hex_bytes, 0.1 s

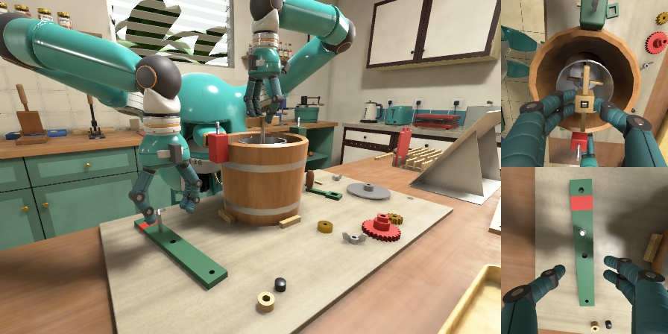R -154 202 409, -2 100 1, 68 1 73, 56, tips 0 -37 146, 12 36 147, -12 36 147. L 31 39 586, -1 100 0, 62 1 -79, 21, tips 0 19 145, 12 -19 146, -12 -19 146. Base. Camera 296, 0 28 96, 100 0 0

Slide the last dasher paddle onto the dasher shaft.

8008008008008008008E180080080080080080080080080080180283E800800800F32800800800800800800800800800800800800
